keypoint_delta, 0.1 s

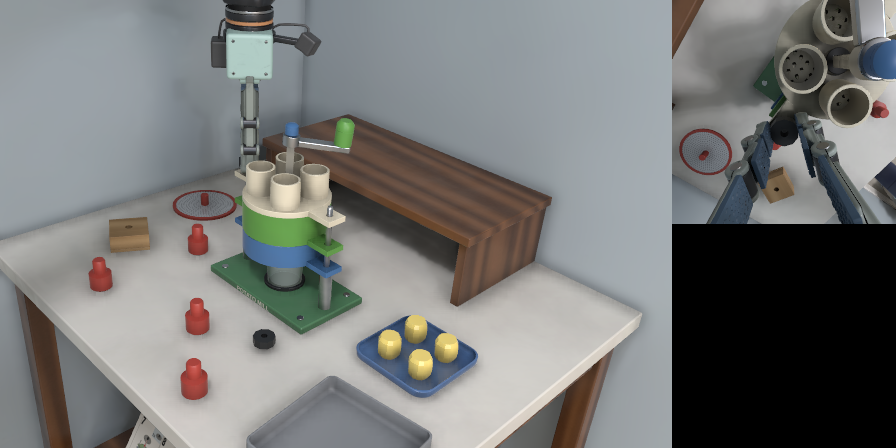R -100 419 975, 0 100 -1, 11 -1 -99, 28. Base. Camera 607, 3 48 88, 100 -6 0

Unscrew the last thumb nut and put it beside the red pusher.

R500497501484501481515501519 B500500500
